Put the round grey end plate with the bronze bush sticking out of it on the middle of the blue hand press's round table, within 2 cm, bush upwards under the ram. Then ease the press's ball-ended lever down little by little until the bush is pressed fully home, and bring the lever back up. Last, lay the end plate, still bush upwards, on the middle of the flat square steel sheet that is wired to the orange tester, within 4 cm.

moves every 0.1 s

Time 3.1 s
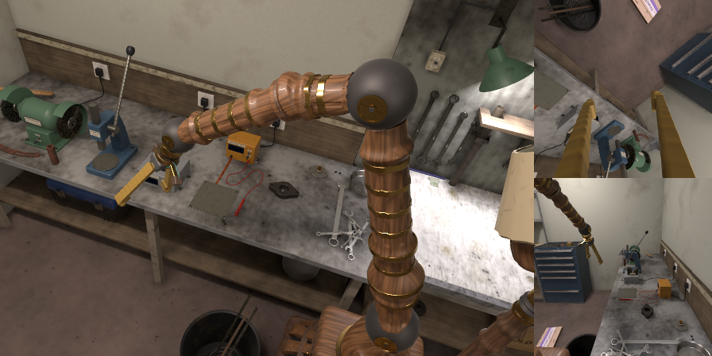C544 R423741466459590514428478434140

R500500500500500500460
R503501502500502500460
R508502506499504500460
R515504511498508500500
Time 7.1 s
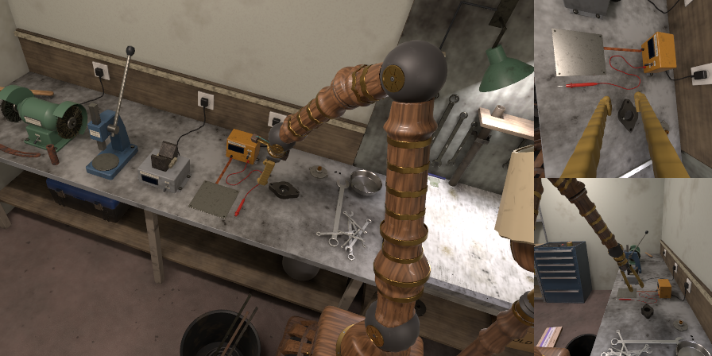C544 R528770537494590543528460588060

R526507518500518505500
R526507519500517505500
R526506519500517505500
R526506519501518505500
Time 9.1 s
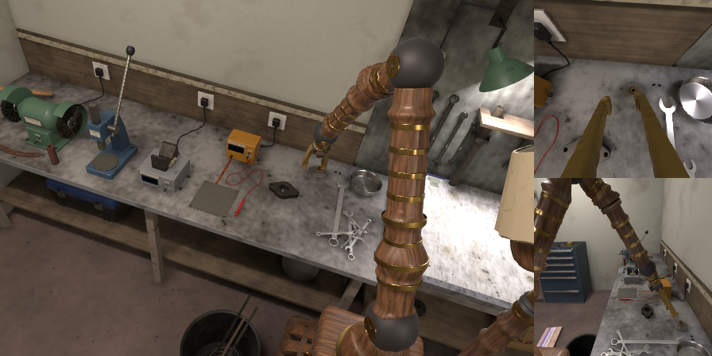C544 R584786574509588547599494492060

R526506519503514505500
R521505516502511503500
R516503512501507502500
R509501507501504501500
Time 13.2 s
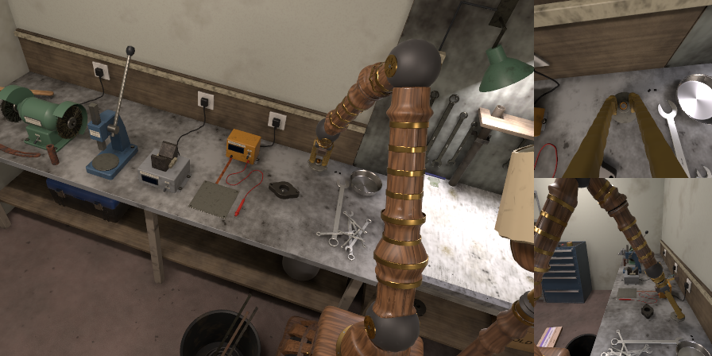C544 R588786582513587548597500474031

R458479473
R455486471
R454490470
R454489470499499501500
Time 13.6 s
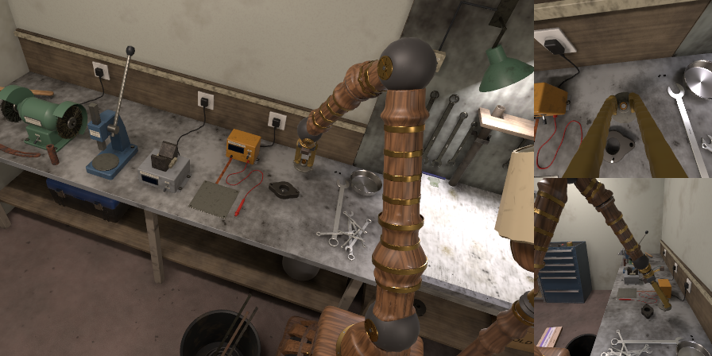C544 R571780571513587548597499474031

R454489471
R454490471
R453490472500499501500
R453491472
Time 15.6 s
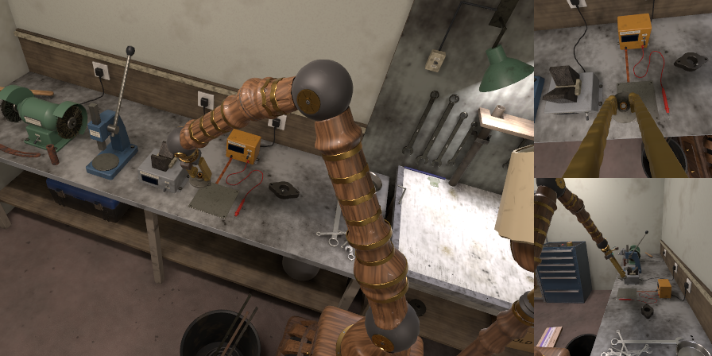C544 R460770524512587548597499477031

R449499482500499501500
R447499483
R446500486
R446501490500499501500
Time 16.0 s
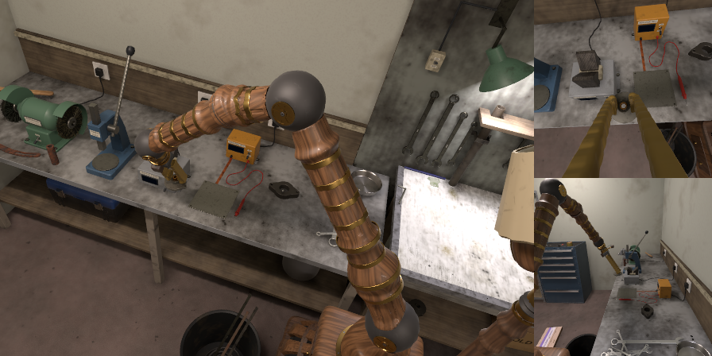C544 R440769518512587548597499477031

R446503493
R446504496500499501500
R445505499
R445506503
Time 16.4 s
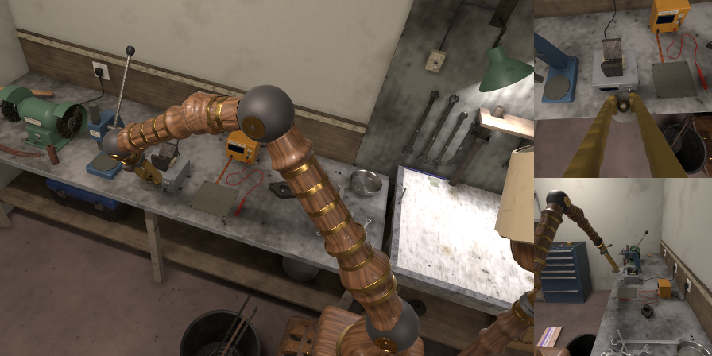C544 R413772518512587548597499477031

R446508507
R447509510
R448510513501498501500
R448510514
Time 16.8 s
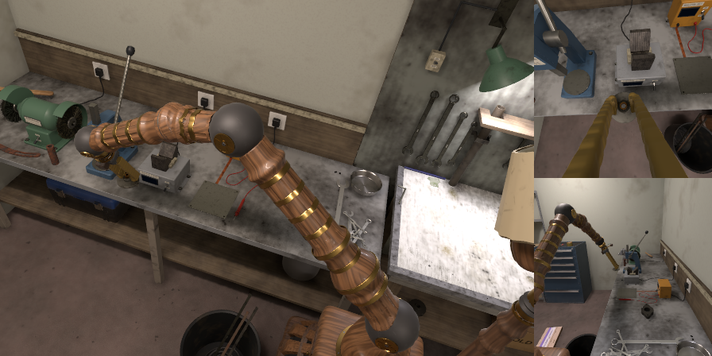C544 R391776523512587548598499478031

R448510515
R448510515
R448510515
R448510515
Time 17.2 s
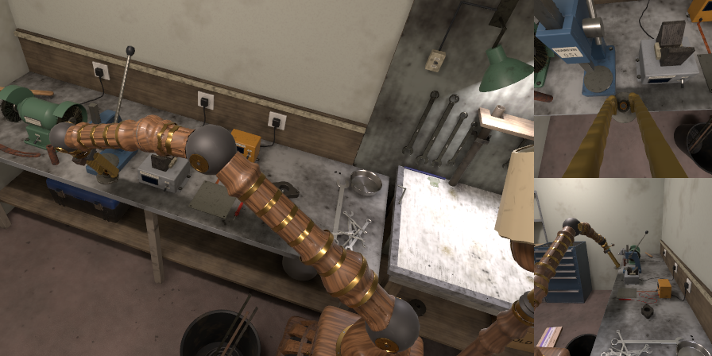C544 R368780530512587547598499478031

R451510514
R457509513
R469506510
R481504506501499501500
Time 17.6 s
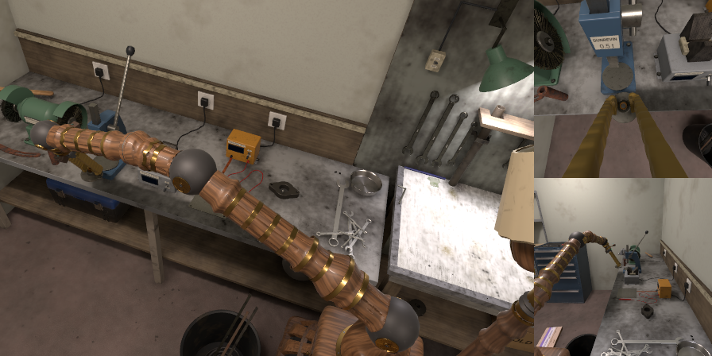C544 R353784535511587548598499479031

R491500503
hold
hold
hold
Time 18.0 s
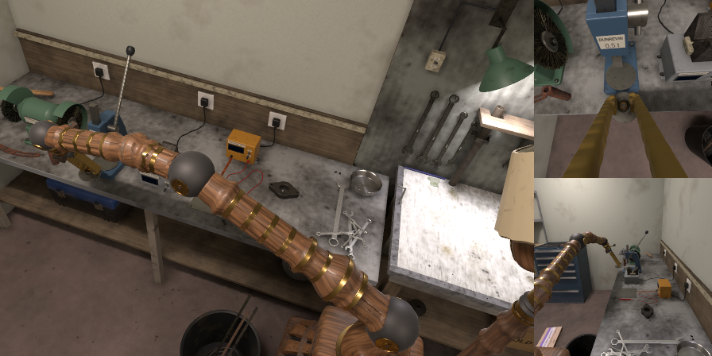C544 R351784536510587548598500479031

R501501505
R502503511
R504507521
R506508529
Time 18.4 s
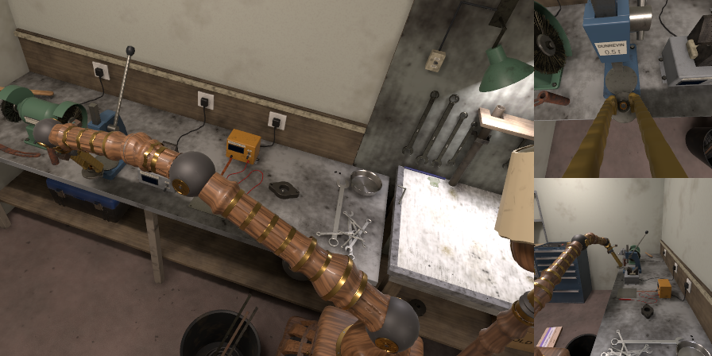C544 R353787542510587548598500479031

R507508532
R506506531
R505505527
R504503523
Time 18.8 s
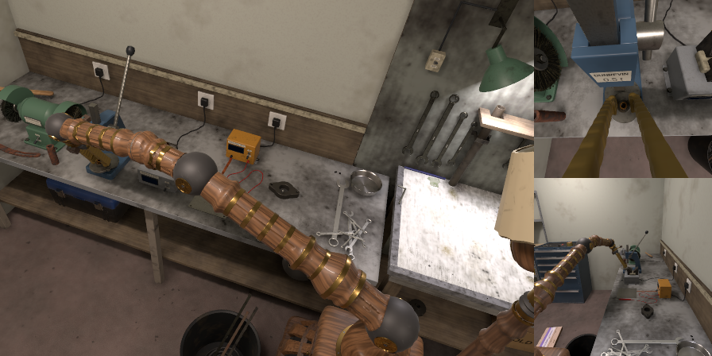C544 R355789554510587548598500479031

R504501522
R503501521
R502501515
R502502509501500500518
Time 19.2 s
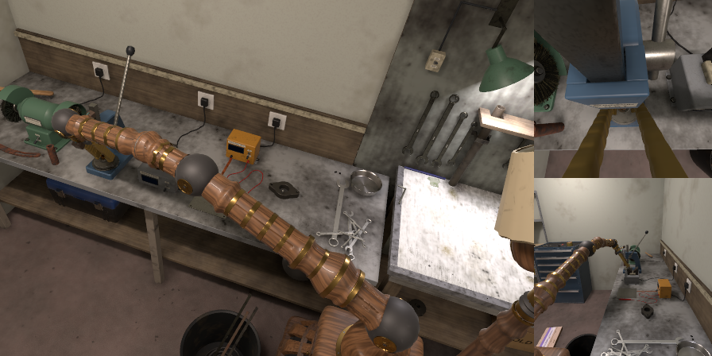C544 R357791562510587548598500479031

R501502504
R501501501500500500500
hold
hold
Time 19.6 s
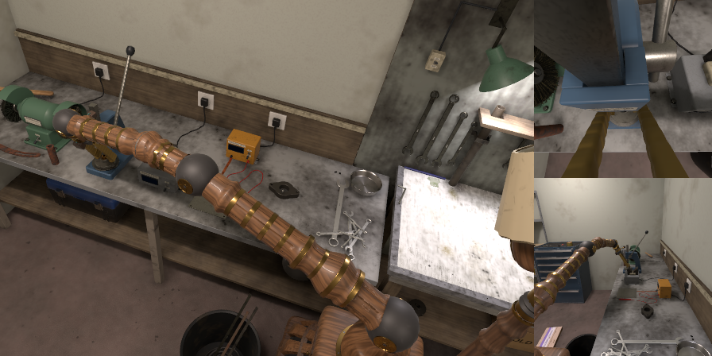C544 R357791563510587548598500479041

R500500500
hold
hold
R499495496
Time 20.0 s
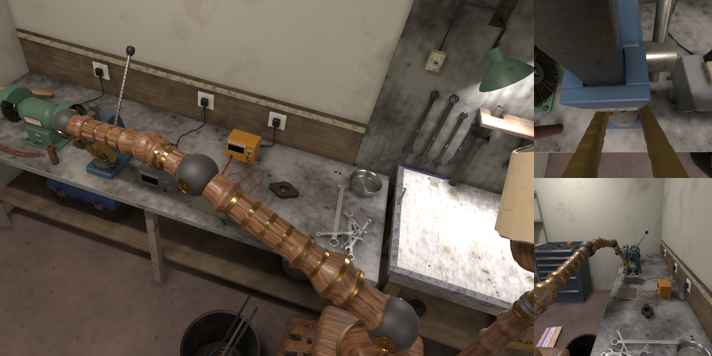C544 R357791562510587548598500479049

R498489490
R497478480
R496469472
R496458469500500501500
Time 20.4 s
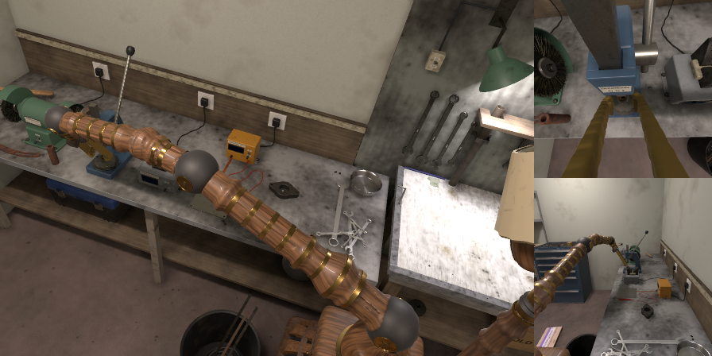C544 R355781553510587548598500479049

R500454473500499502500
R503447481500499503500
R506446487500499504460
R508445492500499505460
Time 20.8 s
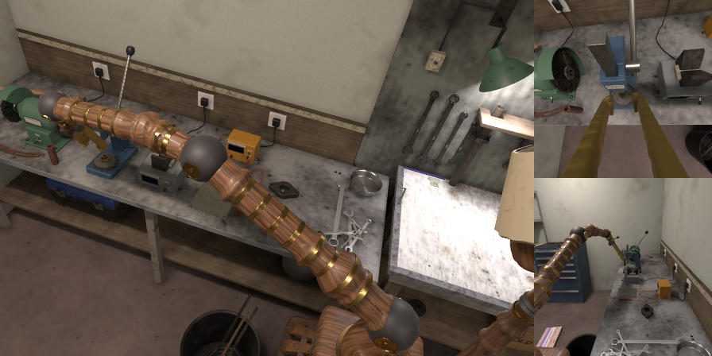C544 R356762546506587549598504481049

R510444495500498505460
R511445498500497507500
R511445500500496509500
R512444501500496510460
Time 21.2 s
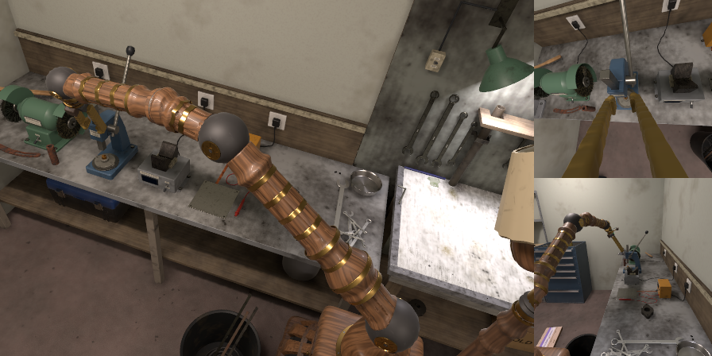C544 R361735545493586551598516486032

R513445504500496510464
R515447511500496510500
R516450518500496510500
R516455527500497509500
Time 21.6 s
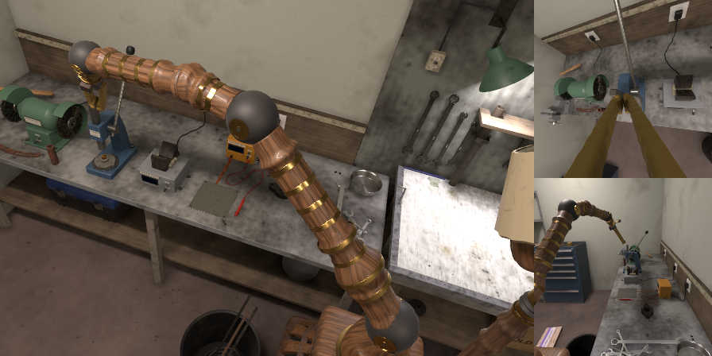C544 R368713550478583551595531491000

R517460534500497508500
R517466540500497508500
R517469544501497508500
R516472546501498507500
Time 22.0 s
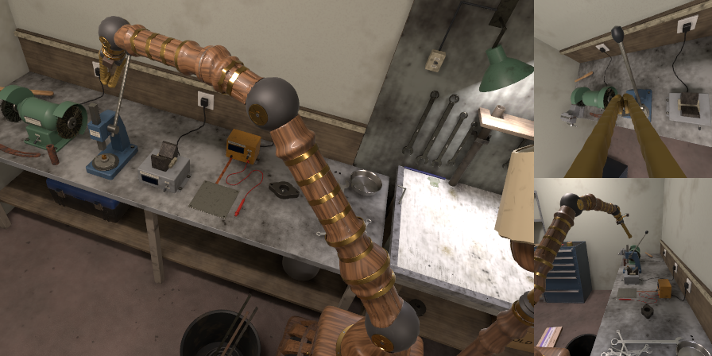C544 R376698567467580550591541495000

R516474547501498506500
R516476548501498506500
R516476548502498507500
R516476548502498507500
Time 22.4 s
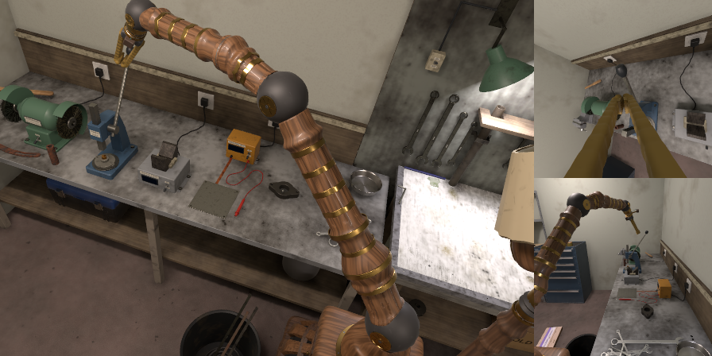C544 R383688588458576550587549499000

R516477549501498507500
R514482551501498506500
R510489551501498505500
R503502547
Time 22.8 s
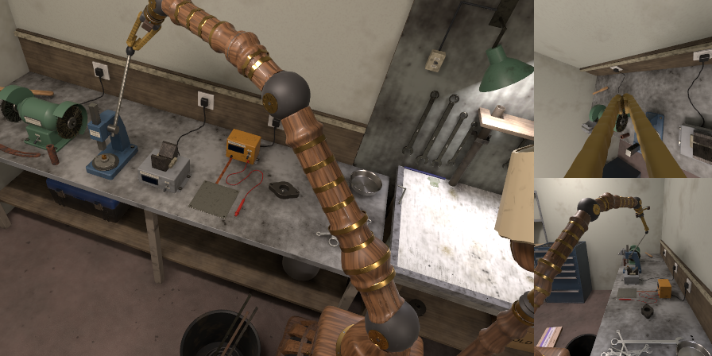C544 R389682609451572549583555501000

R497512540
R490519528
R488519520
R488517512
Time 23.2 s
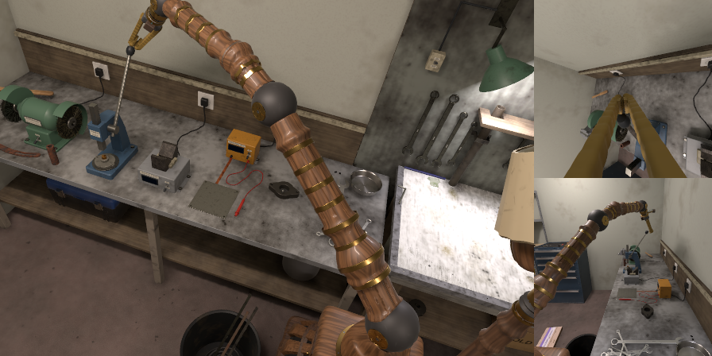C544 R386689621451572549583555502000

R491513508
R494506504
hold
hold
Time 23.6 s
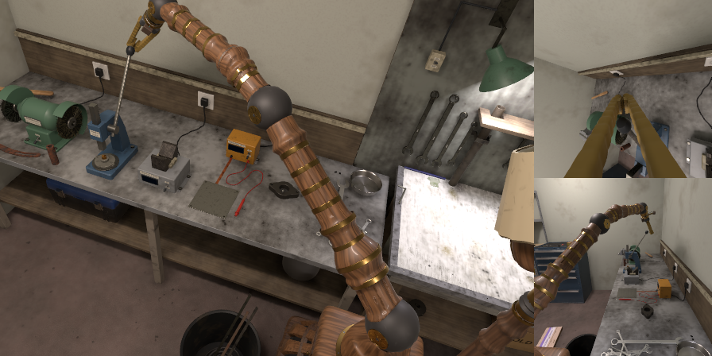C544 R384692622451572549583556502000

hold
R500501496
R499502492
R498498490
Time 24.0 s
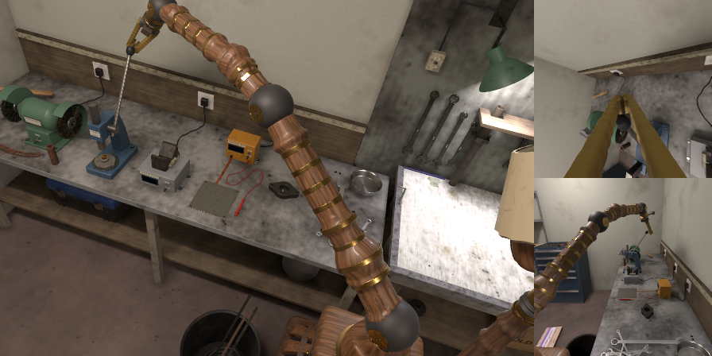C544 R384692621451571550583556502000

R497495489
R496491486500500499500
R495489482500501498500
R495487478499501498500
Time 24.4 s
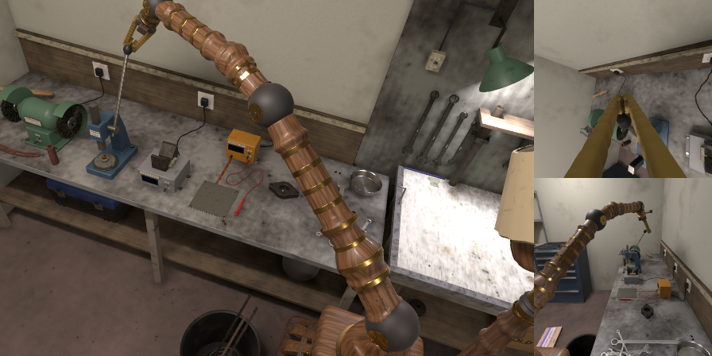C544 R382688615452572550584555501000

R493486474499501497500
R492485469499502496500
R491484463499503495500
R490485459499503495500
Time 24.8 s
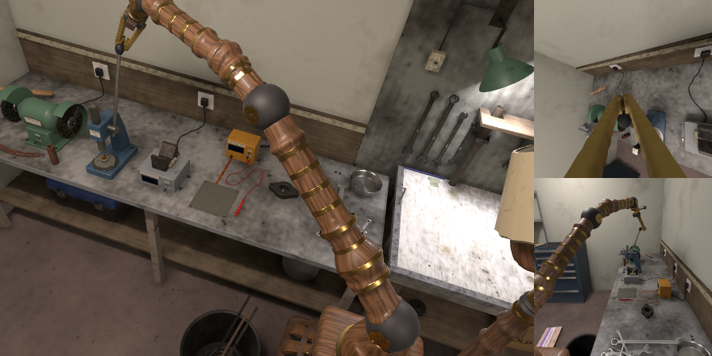C544 R379681602458576550587550497000

R490487458498502495500
R489489457498502494500
R489492457499503494500
R488495455499503495500
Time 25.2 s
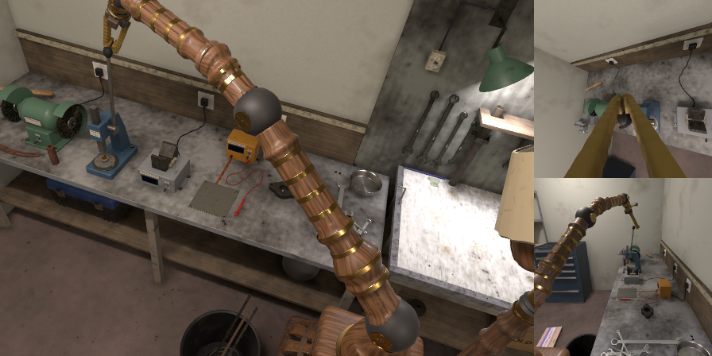C544 R374677584466580550590543493000

R489498456499503495500
R489502456498502494500
R489505455498502494500
R489509457498503494500
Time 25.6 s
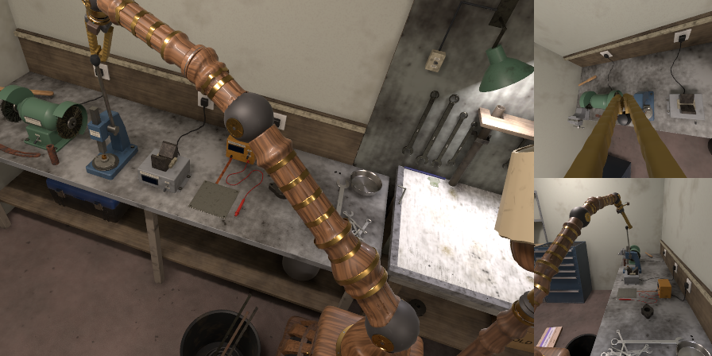C544 R369677568473583549592537490000

R489511457498503494500
R489514457498503494500
R490515458499503494500
R490517459499502494500
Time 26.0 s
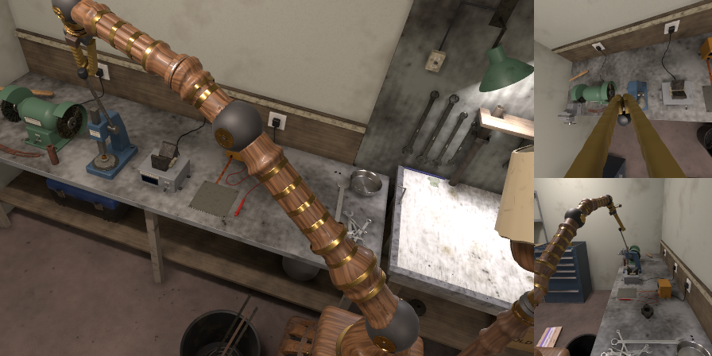C544 R364682549483586548595528484000

R491518460498502494500
R491520461498503494500
R491522462498503494500
R492526464498503494500
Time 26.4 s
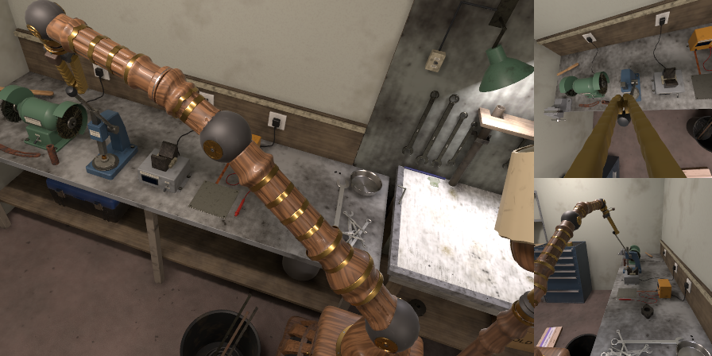C544 R359691532491588546596520480000

R492528466498503494500
R494528469499503495500
R494528471499502495500
R496526475498502495500
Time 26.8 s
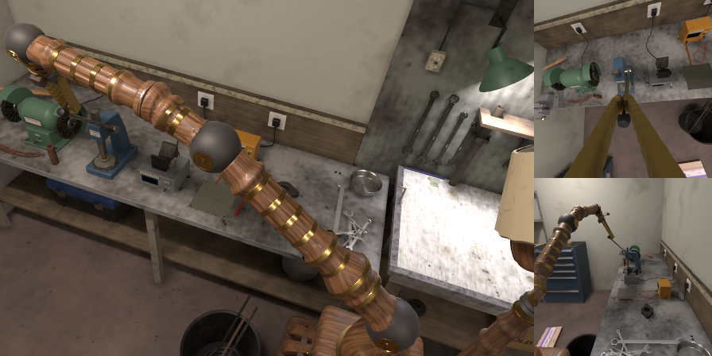C544 R356703519500590544596512476000

R496524480498502496500
R497520484499502497500
R498519486499501497500
R498517488498501497500
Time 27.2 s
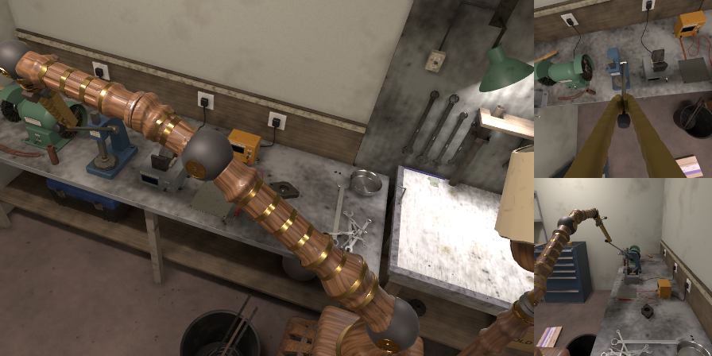C544 R355712513505590543596507474000

R498515491499501497500
R498513492499501498500
R498511493499501498500
R499510494
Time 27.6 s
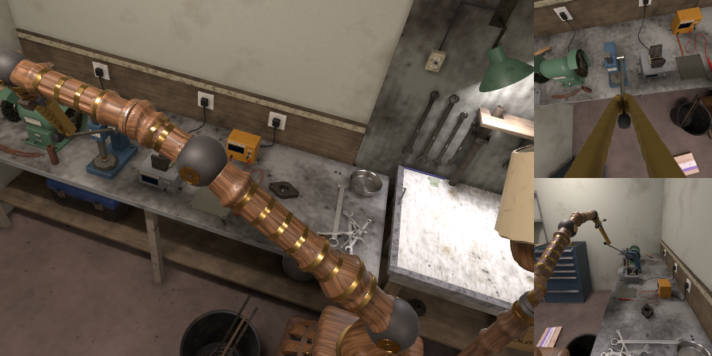C544 R353717509508591541596504472000

R499510494
R499508495
R499510495
R499510495
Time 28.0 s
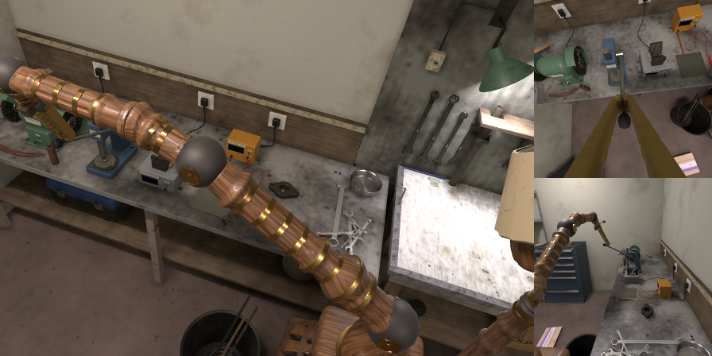C544 R353720508508590542596504472000

R499512495
R498515494
R498518492
R498519492
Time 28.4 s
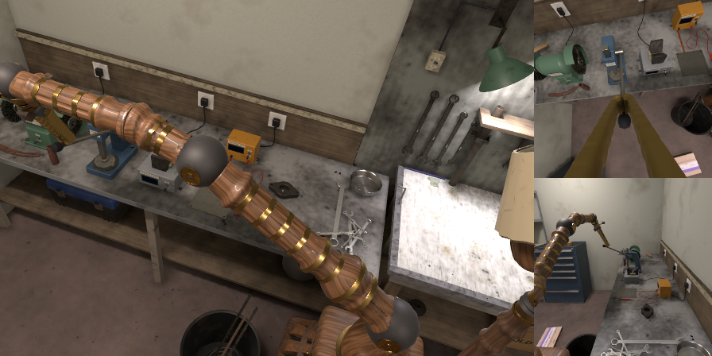C544 R353723506508590542596504472000

R498518493
R498519493
R498519493
R498519494
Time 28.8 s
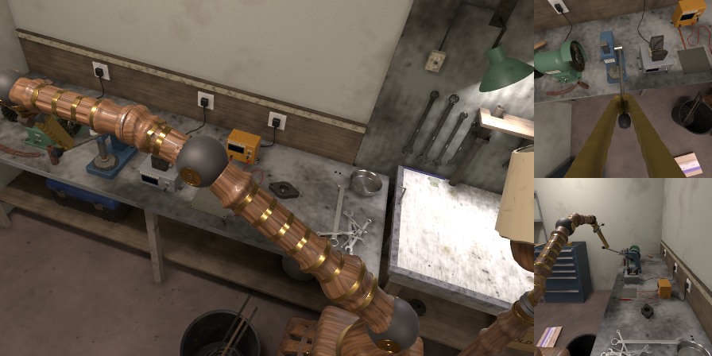C544 R352727505508590542596504472000

R499519494
R499520494
R499520494
R499520495
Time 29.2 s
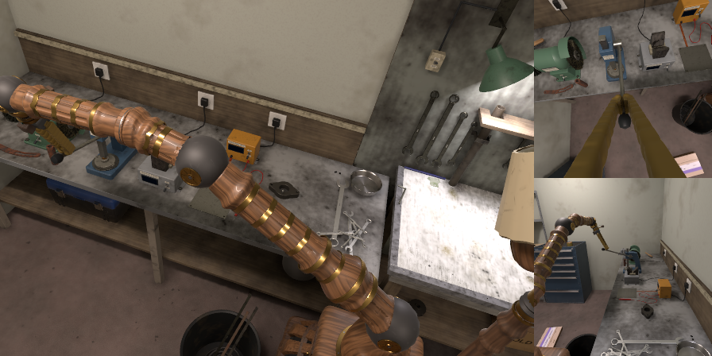C544 R352732503508590542596505472000

R499520495
R499520495
R499520495
R499520496
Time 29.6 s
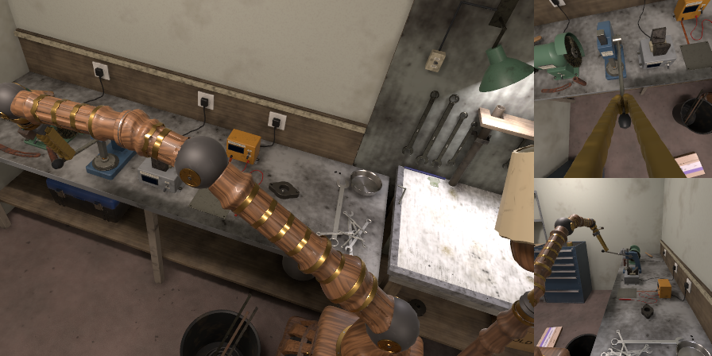C544 R351737502508590542596504472000

R499520496
R500520496
R500521496
R500521497
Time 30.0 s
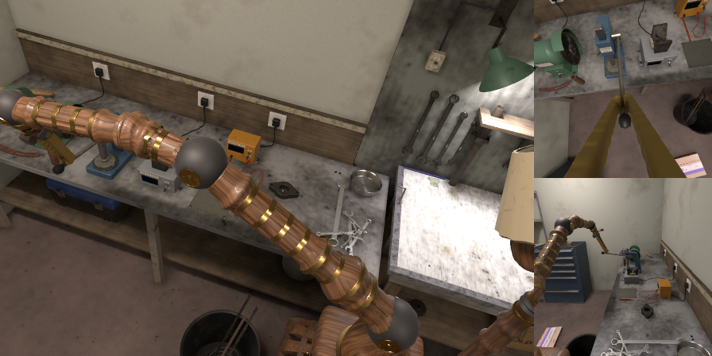C544 R351741501508590542596505472000

R500521497
R500520498
R500521498
R500520498
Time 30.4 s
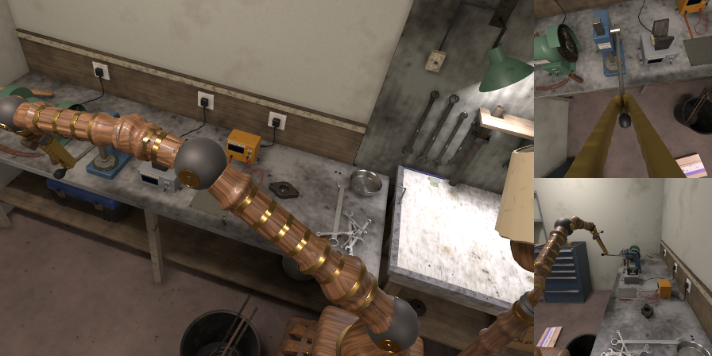C544 R351745501508590542596505472000

R500519498
R500515499
hold
hold
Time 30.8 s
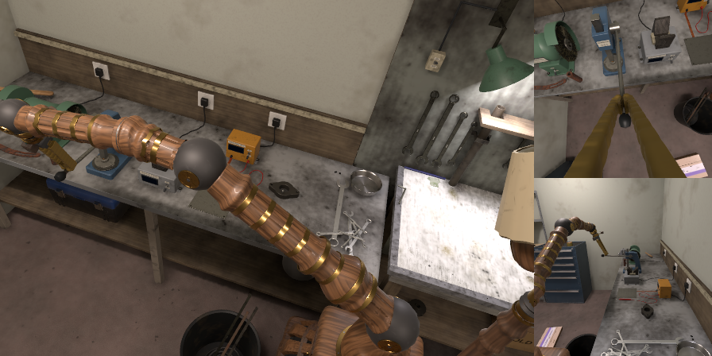C544 R351748501508591542596504472000

R501512499
R501515499
R501517499
R501517499
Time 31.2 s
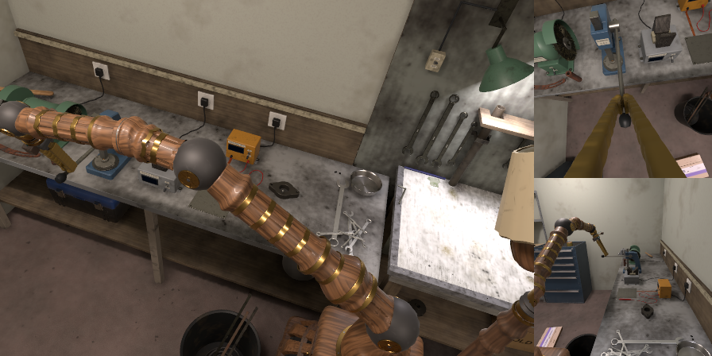C544 R351750500508591542596505472000

R501518499
R501518500
R501518500
R501517500
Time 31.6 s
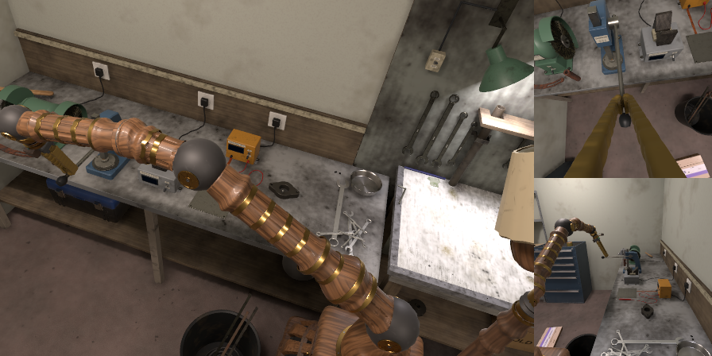C544 R351753500508591542596505472000

R501518500
R501518500
R501517500
R501516501
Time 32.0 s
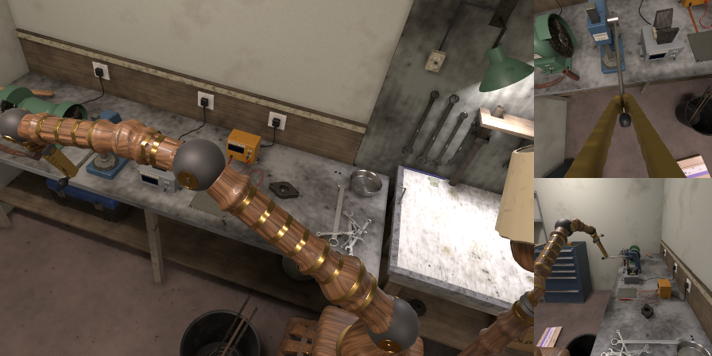C544 R351755500508591542596505472000

R501516501
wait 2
R501510500
R501503499
R499496494
